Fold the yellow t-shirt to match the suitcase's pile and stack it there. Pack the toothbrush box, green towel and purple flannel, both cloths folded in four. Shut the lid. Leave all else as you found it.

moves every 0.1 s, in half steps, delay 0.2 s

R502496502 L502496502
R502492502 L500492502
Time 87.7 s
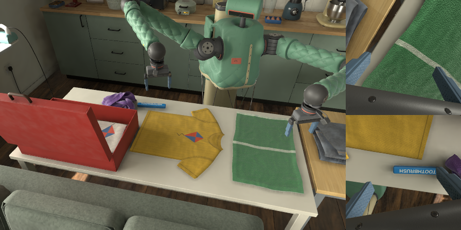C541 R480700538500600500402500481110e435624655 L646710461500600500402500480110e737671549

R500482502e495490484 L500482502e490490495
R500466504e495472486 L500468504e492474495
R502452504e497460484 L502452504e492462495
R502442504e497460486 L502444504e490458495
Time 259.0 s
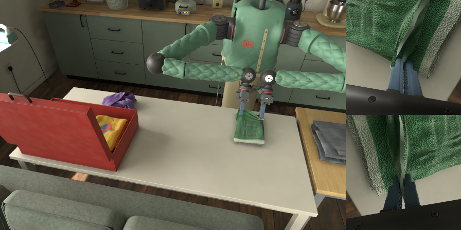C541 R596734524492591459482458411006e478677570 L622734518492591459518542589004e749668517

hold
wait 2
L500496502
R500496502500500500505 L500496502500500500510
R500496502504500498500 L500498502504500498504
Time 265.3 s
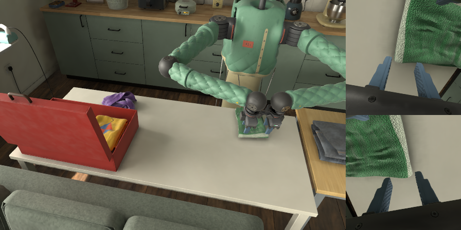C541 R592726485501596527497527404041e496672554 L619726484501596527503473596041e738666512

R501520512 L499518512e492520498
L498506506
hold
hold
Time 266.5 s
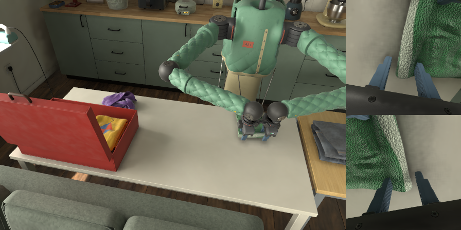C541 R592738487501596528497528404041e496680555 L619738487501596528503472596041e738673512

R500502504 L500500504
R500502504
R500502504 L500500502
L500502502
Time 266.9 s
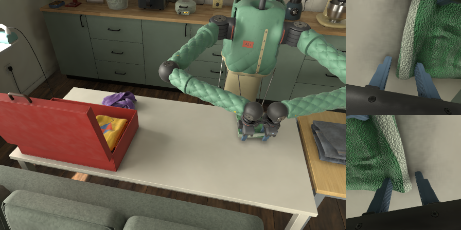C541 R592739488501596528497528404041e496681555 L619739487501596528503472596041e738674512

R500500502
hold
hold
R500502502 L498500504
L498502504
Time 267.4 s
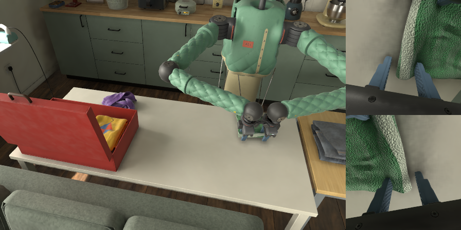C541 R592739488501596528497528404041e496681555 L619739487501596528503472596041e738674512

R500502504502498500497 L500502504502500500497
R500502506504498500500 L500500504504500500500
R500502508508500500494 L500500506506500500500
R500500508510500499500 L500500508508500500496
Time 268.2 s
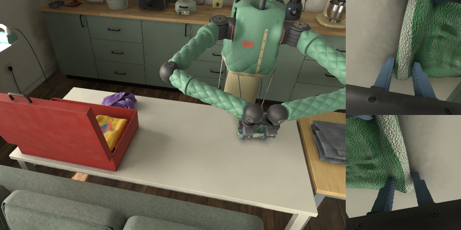C541 R592739489501594534498534406032e497681555 L619739488501594535503465594032e737675512

R501498510502500500496 L500498508500500500497
hold
R500498508500500500494 L500498506500500500495
R500498508 L500498508
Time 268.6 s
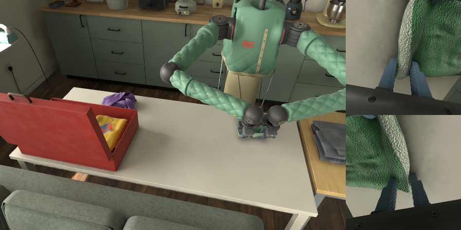C541 R592739490501593537497537407024e497682554 L619740489501593538503462593023e737676512

R500500508500500500491 L500498506500500498491
L498500504
R500502504500500500494 L498502504500500500494
hold
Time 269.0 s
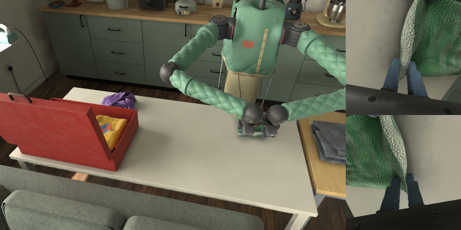C541 R592739491501593537497537407013e497682555 L619739490501593538502462593014e737676512

hold
hold
R500502504500500500495 L500500502500500500494
hold
L500502504
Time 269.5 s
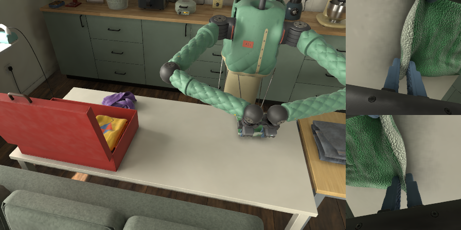C541 R592739491501593538497538407010e497682555 L619739490501592538503462592012e737676512

hold
R500502502500498500496
hold
hold
hold
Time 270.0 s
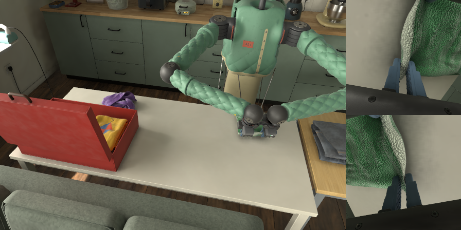C541 R592739491501592538498538408010e497682555 L619739490501592538503462592012e737676512

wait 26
R500492504496500500500 L500492504496500498500
R500480506492500500500 L500478506492498498500
R498462508488500501500 L500460508488498501500
R499446510484500499497 L503444510486500501500
R499432514484502499497 L501432514486502499500
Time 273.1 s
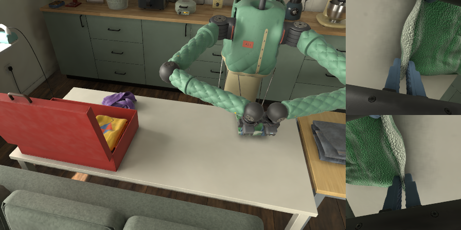C541 R592736491501594535498535406008e497681555 L619736490501594535502465594011e737675512

R499424520486502501497e484466507 L501422516486502499500e502458498
R499422522488502501500e486460505 L501420518486502501500e500456500
R501424522488504501500 L501422518488502501500e504460500
R501422520488504501497 L499422518488502501500
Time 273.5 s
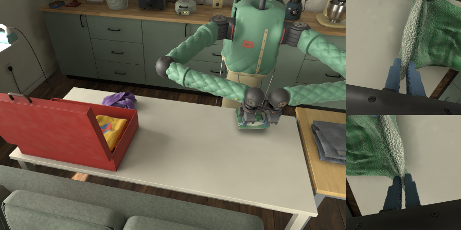C541 R592722494501597524497524403007e492675557 L619722493501597525503475597011e740667513

R499424518488502501500 L499424516488504499500
R495420514488502501500 L497422512488504499500
R495422510488504501500 L494420506490504501500
R492420502488506501500e496460504 L490420501490504501500e488462497
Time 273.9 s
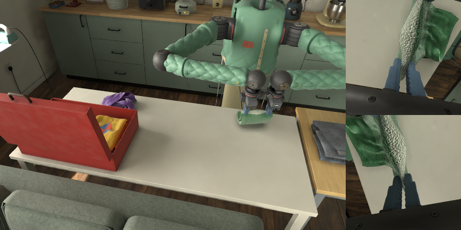C541 R592706498501599516495516401007e488666560 L619706496501599515505484599011e742658513

R490420499490506501500 L488420497490504501500e480458495
R486418495490504503500 L486420493488506501500e478460495
R482422495490504503500 L483420489488506501492e476466495
R479422491488506501500e493440512 L481422485490506501500e474464496
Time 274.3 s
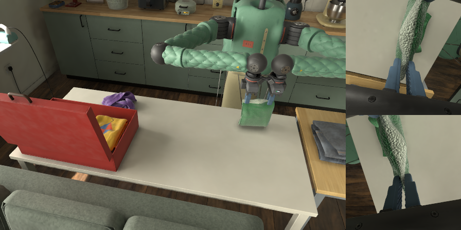C541 R590690498501600508491508401007e486657562 L617690496501600508508492599011e740648513

R477422489488506501500e491430517 L477422483490506501496
R475424490488506503500e493446514 L473424482488506501500
R471430486488506503500e493468512 L471430478488504501496
R463432478486506503500 L464432472486504503500
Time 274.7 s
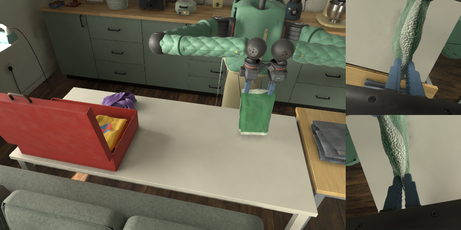C541 R586674496500600500487500401007e483644565 L612674492501600500513499599010e735639513

R458438473486504503500 L458438469486504503500
R454446471488504501500 L452448465486504503500
R448452467488504503497 L448454461488504501500
R444458461488504503500 L445458459488504501500
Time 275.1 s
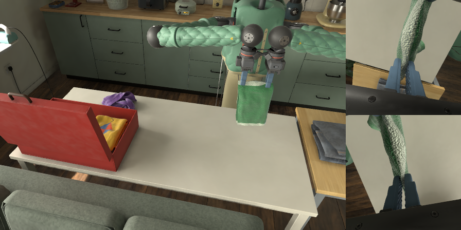C541 R578661491499600491484491402007e481637569 L604661486499600491516509598010e728631512

R446462461488504503500 L445462459488504503500
R450470465490504503500e495492508 L450470461488502503500
R458476469490502503500 L456476467490502503500
R466482474 L466482474492502502500e458494497
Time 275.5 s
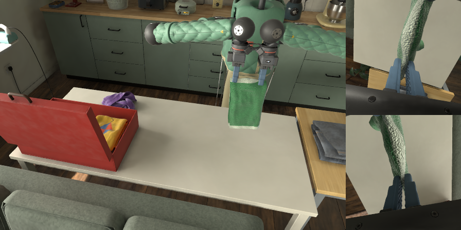C541 R566653482497599483481483403007e478634572 L592653477498599484518516597010e716626511

R477488483494502502500 L479488481
R490492493 L492492493
R500494498 L500496500
R504496502500500500500
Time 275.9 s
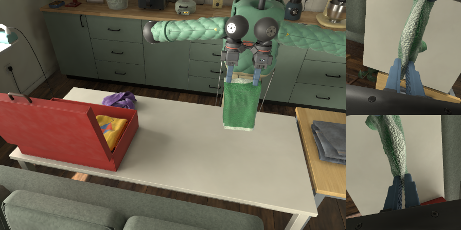C541 R559650477496598479480479404007e477633574 L585650471497598480519521596010e708623510

hold
hold
hold
hold
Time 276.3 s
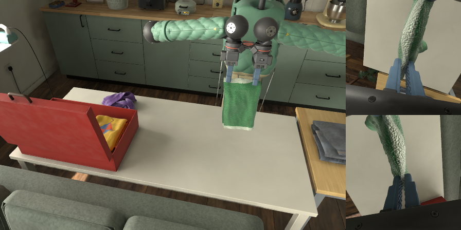C541 R559650477496598479480479404007e476633575 L585650471496598480519521596010e707623510

R504496502 L506496502
hold
hold
hold
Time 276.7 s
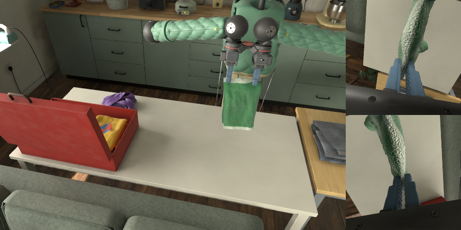C541 R559650477496598479480479404007e476633575 L585650471497598480519521596010e707623510

hold
hold
hold
hold
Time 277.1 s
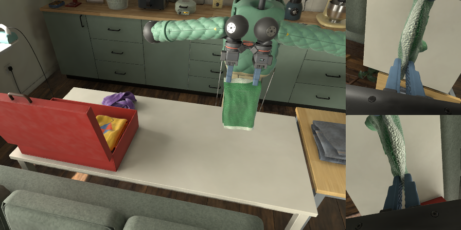C541 R559650477496598479480479404007e476633575 L585650471496598480519521596010e708623510

hold
hold
hold
hold
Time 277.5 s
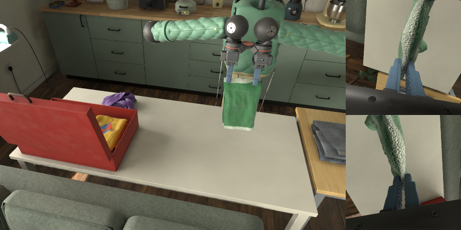C541 R559650477496598479480479404007e476633575 L585650471496598480519521596010e708623510

hold
hold
B500498500
B500494500
B501489500
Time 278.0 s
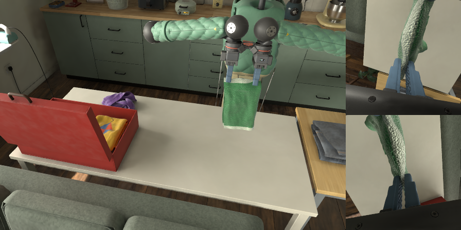C541 R559650477496598479480479404007e476633575 L585650471496598480519521596010e708623510

B501484500
R498498502 B502479500
B502474500
B502470500
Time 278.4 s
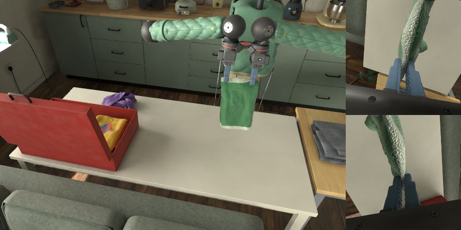C541 R555650477496598479480479404007e472633575 L582650472496598480519521596010e703623511

B503465500
B503461500
B503457500
L500498502 B503453500
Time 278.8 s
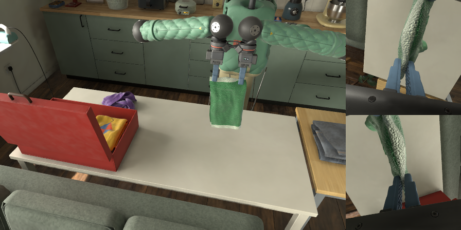C541 R542650479496598479480479404007e460633577 L569650473496598480519521596010e691623512

B504449500
B504447500
B504443500
B504443500
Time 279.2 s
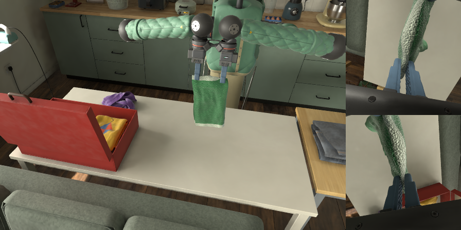C541 R523650482496598479480479404007e441633579 L550650476496598480519521596010e672623515

L504496504498500500500 B505441500
L504496502 B505439500
B504437500
B504436500
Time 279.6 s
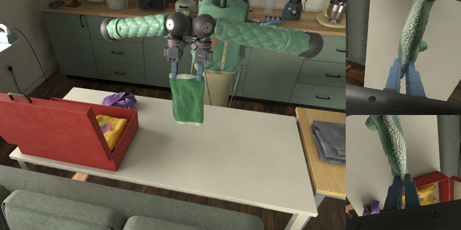C541 R499650485496598479480479404007e416633582 L525650479497598479519521596010e647623518

B505435500
B505436499
B505438499
B505438500
